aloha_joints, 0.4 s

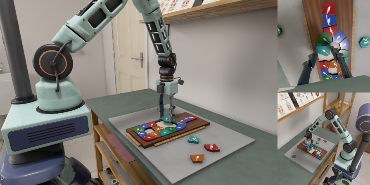R joints 8 42 17 107 -20 34 14, 504 41 62, 0 0 -100, 13 -99 0, 56. Torso joints 346. Base. Camera -7 -606 419, 46 84 -27, 87 -49 -3
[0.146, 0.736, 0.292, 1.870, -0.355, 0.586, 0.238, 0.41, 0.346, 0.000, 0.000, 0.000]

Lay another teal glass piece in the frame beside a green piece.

[0.137, 0.754, 0.282, 1.864, -0.358, 0.573, 0.248, 0.37, 0.346, 0.000, 0.000, 0.000]
